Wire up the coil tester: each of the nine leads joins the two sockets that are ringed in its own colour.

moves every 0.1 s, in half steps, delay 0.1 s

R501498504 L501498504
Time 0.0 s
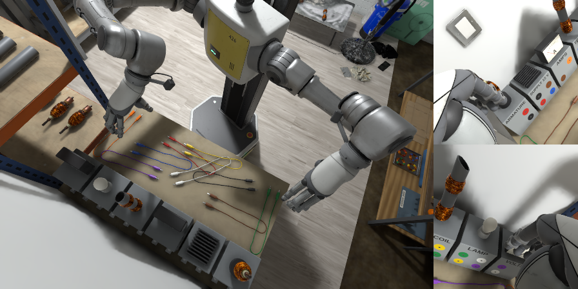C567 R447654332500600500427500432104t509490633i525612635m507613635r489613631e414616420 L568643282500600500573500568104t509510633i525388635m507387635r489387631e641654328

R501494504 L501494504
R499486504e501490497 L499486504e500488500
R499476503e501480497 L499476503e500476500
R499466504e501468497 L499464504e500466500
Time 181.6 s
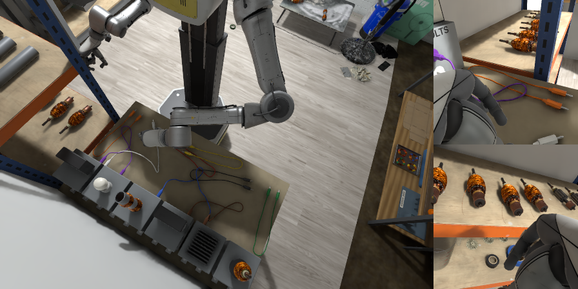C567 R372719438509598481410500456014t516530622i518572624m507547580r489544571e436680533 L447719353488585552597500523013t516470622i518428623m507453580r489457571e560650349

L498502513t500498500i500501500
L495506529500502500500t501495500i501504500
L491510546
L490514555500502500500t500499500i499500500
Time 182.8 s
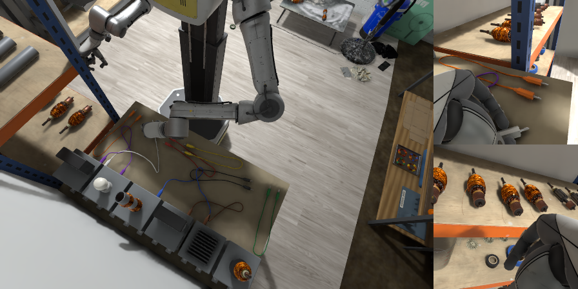C567 R372719438509598481410500456014t516530622i518572624m507547580r489544571e435680533 L444730368489585552598500521004t517464622i519433624m507453580r489457571e558660357

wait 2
Lt500501500
Lt500499500i500502500
Lt501495500i500505500
hold
Lt501495500i501505500
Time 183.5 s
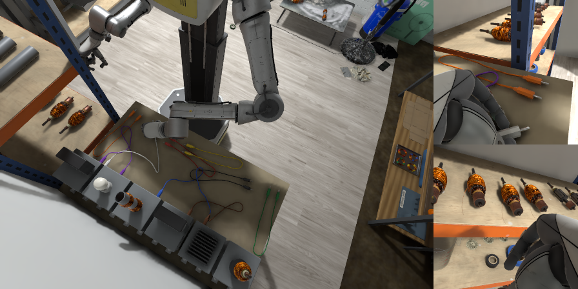C567 R372719438509598481410500456014t516530622i518572624m507547580r489544571e435680533 L444730368489585552598500521002t517463622i519435624m507453580r489457571e557661357

Lt500497499i500504498
Lt501489496i502512494m500500497r500499498
Lt502482491i504518489r500500497
Lt501487495i502512494m500500496r500500497
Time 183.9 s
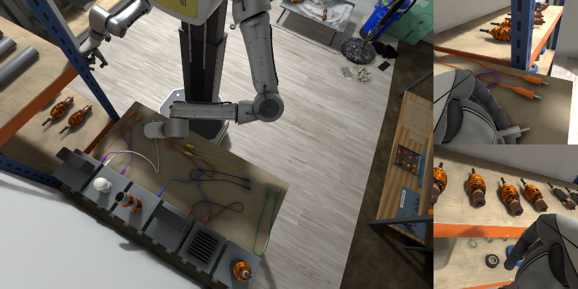C567 R372719438509598481410500456014t516530622i518572624m507547580r489544571e435680533 L444730368489585552598500521000t518461622i519438623m507453579r489457570e557661357

Lt501491497i502508496m500500497r500500497
Lt500492497m500500497r500500497
Lt500491497m500500497r500500497
Lt500491497i501508496m500500497r500499497
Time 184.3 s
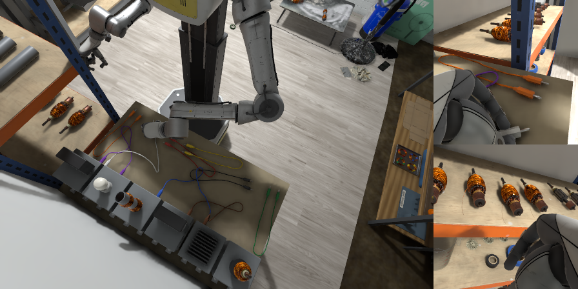C567 R372719438509598481410500456014t516530622i518572624m507547580r489544571e435680533 L444730368489585552598500521000t518461622i520438623m507453575r489457566e557661357

hold
L501498497t501491497m500500497r500499497
L505496485
L508490469t500491497m500500497r500499498
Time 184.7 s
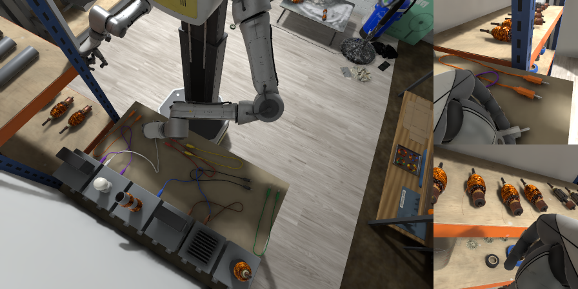C567 R372719438509598481410500456014t516530622i518572624m507547580r489544571e435680533 L444730368489585552598500521000t518460622i519437623m507453571r489456563e557660357

L510480456
L510470452t501491497m500499498r500499499
L508462463500498500500
L506458475500492500500
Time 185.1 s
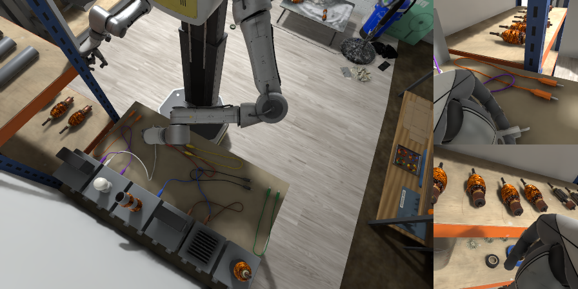C567 R372719438509598481410500456014t516530622i518572624m507547580r489544571e435680533 L446726359488585552598500522000t518460622i519437623m507452568r489454561e558655352

L500454481499480498500
L497452480499470498500
L496456482499466498500t501490496i502509496r500499499
L495464485500466500500t501488495i502511494m500499500
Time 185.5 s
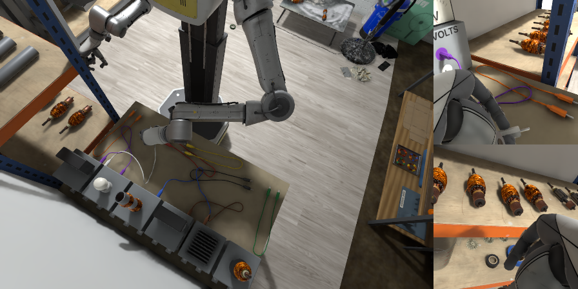C567 R372719438509598481410500456014t516530622i518572624m507547580r489544571e436680533 L446716354482585549593499536000t518460622i519437623m507452568r489454561e562653353

L494474489500470500500t501486494i502513493
L494480494500474500500t502484493i503515492
L493480492500472500500t502482493i504517491
L492476490502466499500t502480491i504519489
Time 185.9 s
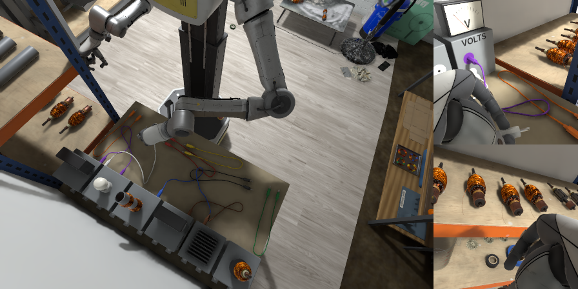C567 R372719438509598481410500456014t516530622i518572624m507547580r489544571e435680533 L444711351472585545584498555000t518460621i520438623m507451568r489453560e565659360

L492474484501456497500t502480491
L489474481501448497500t502480491i504519489
L486480479499442498500t502480491
L486486479499440498500t502480491e451570577
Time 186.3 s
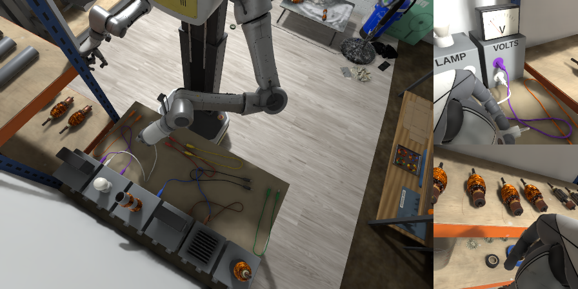C567 R372719438509598481410500456014t516530622i518572624m507547580r489544571e435680533 L442706346460585535562496578000t518460622i519438623m507451568r489453560e564670371

L484494480502438499500t502480491e438566575
L484498480502438499500t502480491e428560572
L484500480501438497500t502480491
L483500481501438497500t502480491
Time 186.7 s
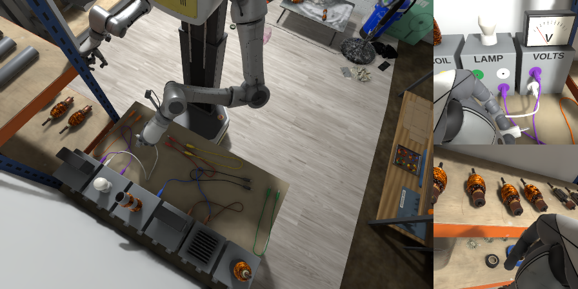C567 R372719438509598481410500456014t516530622i518572624m507547580r489544571e435680533 L439705341449584517523495597000t518460622i519438623m507451568r489453560e552683386

L481500481502440499500t502480491
L483500481502440499500t502480491e407524542
L483500481504440499500t502480491e421508505
L481500481504440499500t502480491e434494468
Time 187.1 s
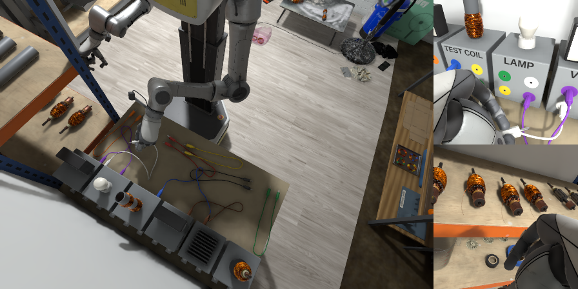C567 R371719438509598481410500456014t516530622i518572624m507547580r489544571e435680533 L435705335447584496480492598000t518460622i519438623m507451568r489453560e534691398

L480500480504440501500t502480491e435486453
L481500477507440502500t502480491e422488472
L481500477508440506500t502480491e408492499
L482500479509440507500t502480491e403492513
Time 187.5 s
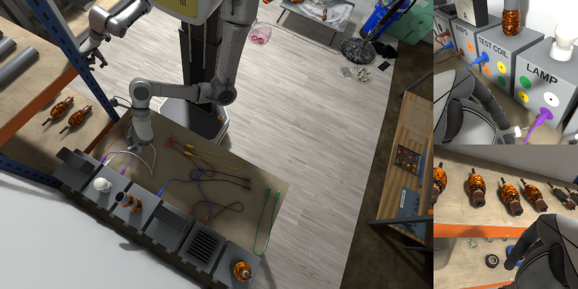C567 R371719438509598481410500456014t516530622i518572624m507547580r489544571e435680533 L432705330451584478442488580000t518460622i519438623m507451568r489453560e521689392

L482502479509442507500t502480491e407488512
L481508475509448507500t502480491e413482505
L477518464506460506500t502480491e433478485
L474526456504474505500t502480491e457474462
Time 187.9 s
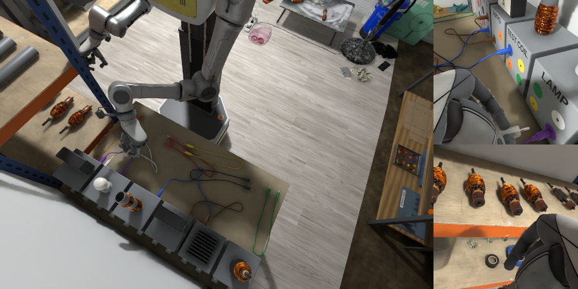C567 R371719438509598481410500456014t516530622i518572624m507547580r489544571e436680533 L428707324457583465417479551000t518460622i519438623m507451568r489453560e502687394

L479526459501486502500t502480491e477478459
L486520471t502480491
L495510487t502480491
L501502497t502482492i503517491m500500499
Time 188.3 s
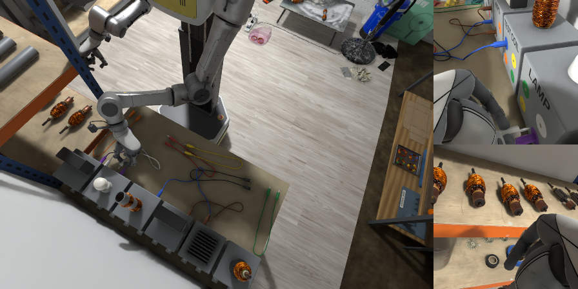C567 R371719438509598481410500456014t516530622i518572624m507547580r489544571e436680533 L423712316460583462412478543000t518460622i519438623m507451568r489453560e495682388

Lt501487495i502512495
Lt501491497i501508497
Lt501491497
Lt501491497i501509496
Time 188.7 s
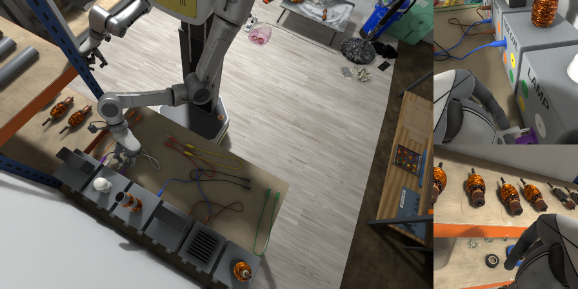C567 R371719438509598481410500456014t516530622i518572624m507547580r489544571e436680533 L423712316460583462413478543000t518460622i519437624m507451567r489453560e495682388

L502498499t501491497
L504500499
hold
hold
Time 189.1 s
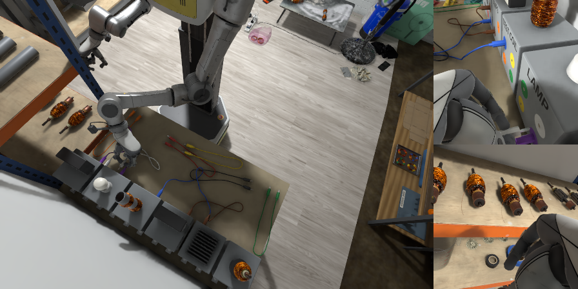C567 R371719438509598481410500456014t516530622i518572624m507547580r489544571e435680533 L423712316460583462413478543000t518460622i519437624m507451567r489453560e495682388

hold
L501496497502500499500
L500496494506502498500
L497496492506502498500
L497496492504502501500
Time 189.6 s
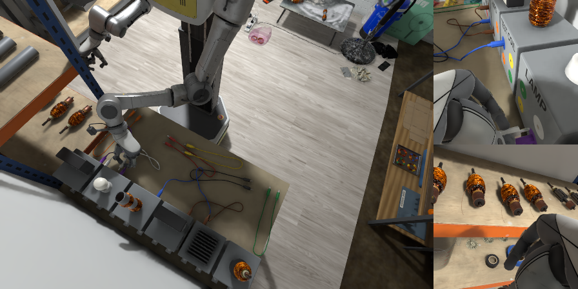C567 R371719438509598481410500456014t516530622i518572624m507547580r489544571e435680533 L423712315460585464413478544000t518460622i519437624m507451567r489453560e495682387

L497496492
L500498494502500499500t501491496
L500498494t501491496
L498498494t501491496
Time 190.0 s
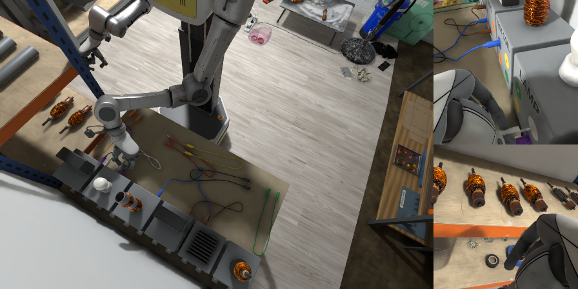C567 R371719438509598481410500456014t516530622i518572624m507547580r489544571e436680533 L422712314461585466413477543000t518460622i519437624m507451567r489453560e493681386

L498498494t500491497i502510495
L499498496t500491497
L501498497t500491497
Lt501491497
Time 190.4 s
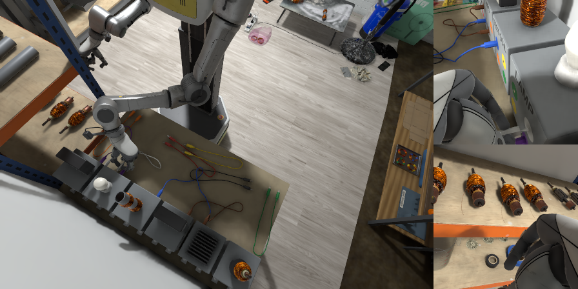C567 R371719438509598481410500456014t516530622i518572624m507547580r489544571e436680533 L422712313461585466413477543000t518460622i519437624m507451567r489453560e492680385

Lt501491497
Lt501491497
Lt500490496i502511494
L499498498t501488495i503513493
L499498496t501487495
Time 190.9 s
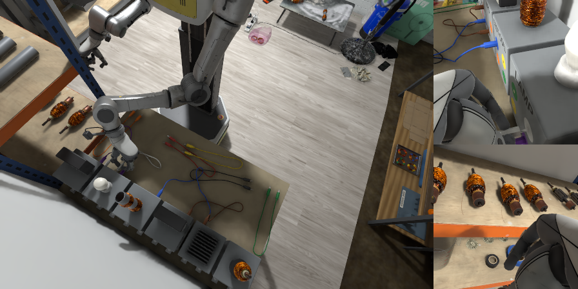C567 R371719438509598481410500456014t516530622i518572624m507547580r489544571e436680533 L422712312461585466413477543000t518460622i519437623m507451567r489453560e492680385

L497498492t501486495i502514493
L496498489t501483493i502517491
L493500487t502480491i503520488
L495500485t502477489i505522487
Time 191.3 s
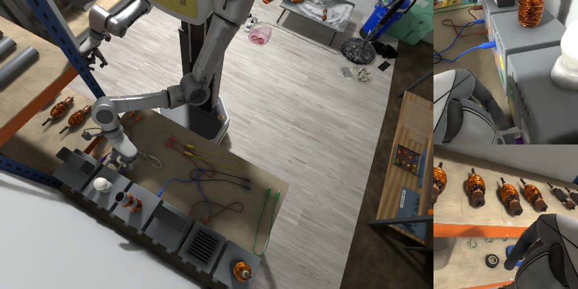C567 R371719438509598481410500456014t516530622i518572624m507547580r489544571e435680533 L421712311461585466413477543000t518460622i519438623m507451567r489453560e492679384

L494498483t502474487i505524485
L493498479t503472485i506526483
Lt503472486
Lt504472485
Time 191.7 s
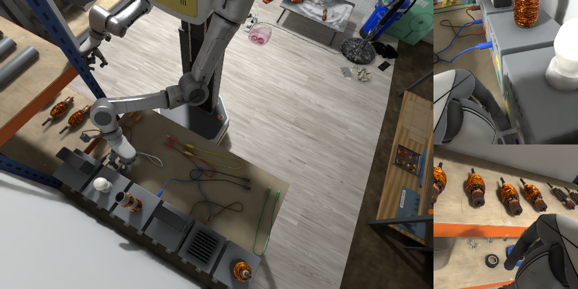C567 R372719438509598481410500456014t516530622i518572624m507547580r489544571e435680533 L420712310461585466413477543000t518460622i519439623m507451567r489453560e490678383

L497498491t504471485
Lt504471485
Lt504471485
Lt502478490i504520488
L499498496t501492498i502507497
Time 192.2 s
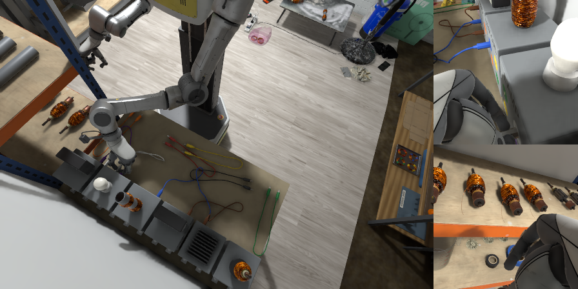C567 R371719438509598481410500456014t516530622i518572624m507547580r489544571e435680533 L420712309461585466413477543000t518460622i519439623m507451567r489453560e490678382

L502498499t500501500i500500501
L503498501i500499500
Lt500501500
L506500511t500501499i500499499
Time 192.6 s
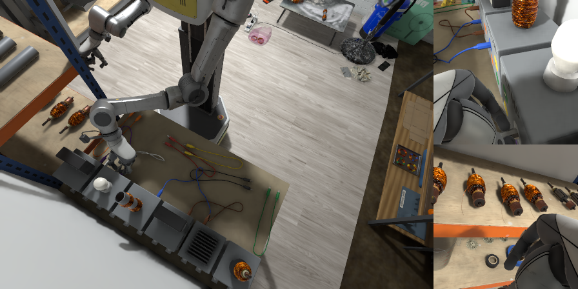C567 R371719438509598481410500456014t516530622i518572624m507547580r489544571e435680533 L420712309461585466413477543002t518462622i519438623m507451567r489453560e490678383

L510502522t499503500i499497500
L514504529i499497500e517512513
L514504527t500503500i499497500
L510504518t500501500
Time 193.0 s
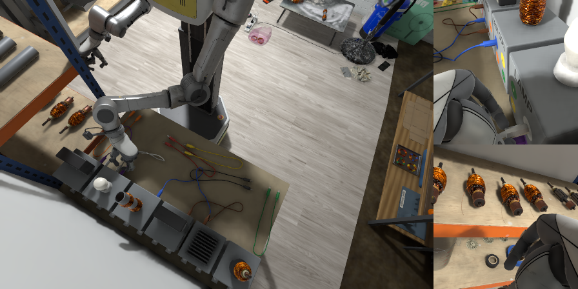C567 R371719438509598481410500456014t516530622i518572624m507547580r489544571e436680533 L422713313460585466413477544006t517465622i518434623m507451567r489453560e492680385

L505500507m500501505r500502504
Lm500501506r500503507
Lt500501501i500499501m500501506r500502508
Lt500499501i500500501m500501509r500501508
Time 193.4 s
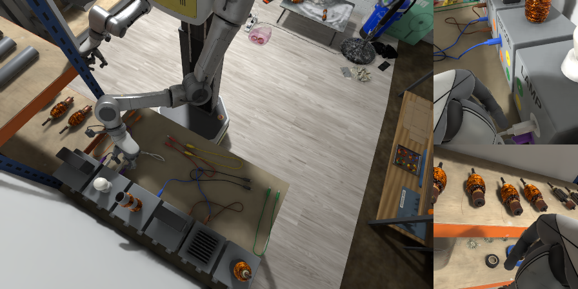C567 R371719438509598481410500456014t516530622i518572624m507547580r489544571e436680533 L422713315461585466413477543007t517466622i518433623m507452572r489456565e493681386

Lt501496501i501504501
Lt501495500
Lt501494500i500505500
Lt501494500i500506500
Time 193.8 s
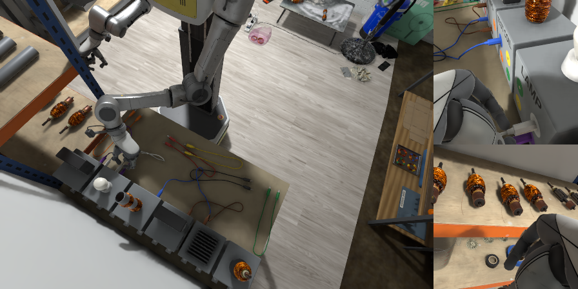C567 R371719438509598481410500456014t516530622i518572624m507547580r489544571e436680533 L422713315461585466413477543001t518462623i519436624m507453580r489456571e493681386

Lt501494500
Lt501494500i501506500
Lt501493497i501507496
Lt502481491i504519489m500500497r500500497
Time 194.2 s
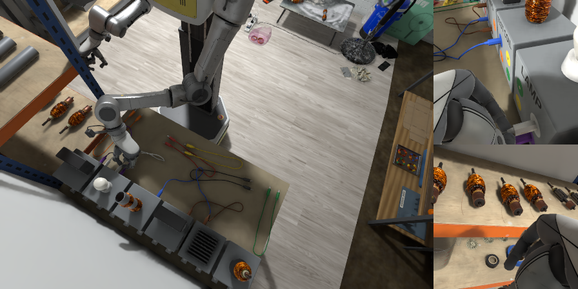C567 R371719438509598481410500456014t516530622i518572624m507547580r489544571e436680533 L422713315461585466413477543000t518457623i519439625m507453580r489456571e493681386

Lt504471483i506528480
Lt504467481i507530477m500500496r500500497
Lt505466480i508531476m500500497r500500497
Lt505466480i508531475m500500497r500500497
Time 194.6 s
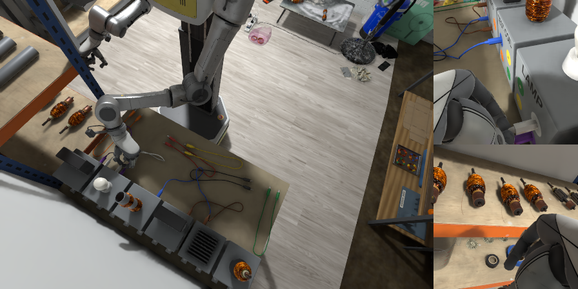C567 R371719438509598481410500456014t516530622i518572624m507547580r489544571e436680533 L422713315461585466413477543000t519455622i519442624m507453576r489456568e494681386

Lt504468481m500500497r500500497
Lt504469481m500500497r500499497
Lt504469481m500500497r500499497
L500496494t504469481i507530476m500500497r500499497
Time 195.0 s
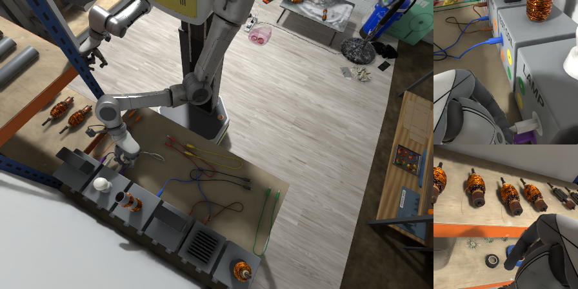C567 R371719438509598481410500456014t516530622i518572624m507547580r489544571e435680533 L423713315461585466413477543000t519453621i519443623m507453572r489456564e494681386

L497496492t504469481m500500497r500499497
L493496487t504469482m500499497
L492496484t504469482r500499498
L491496480t504469482r500499499
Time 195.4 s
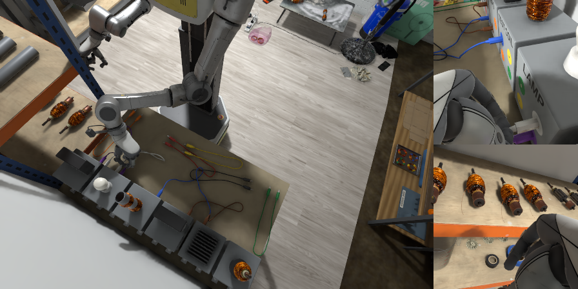C567 R372719438509598481410500456014t516530622i518572624m507547580r489544571e435680533 L422714315461586466413477543000t519453620i520443623m507452569r489455561e493681386

L488496477t504469482m500499499
Lt504469482
Lt504469482
Lt504469482
L489494476t504469482
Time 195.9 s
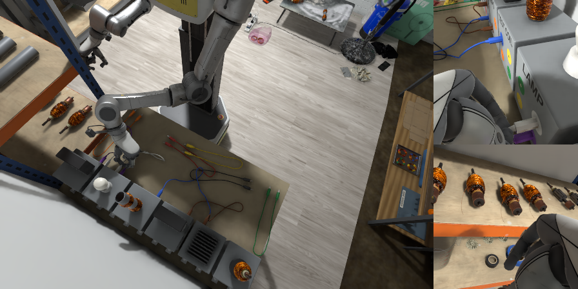C567 R372719439509598481410499456014t516530622i518572624m507547580r489544571e435680533 L422714315461585466413477543000t519453620i520443623m507451568r489454560e493680386

L490494478t504471484i507529478
L495496487t502480490i505520486m500500502r500501502
L499498498t499500499i501502497m500502507r500501506
L500498500t497515502i498487501m499502511r500500508
L500498500t497518502i498485501r500500507
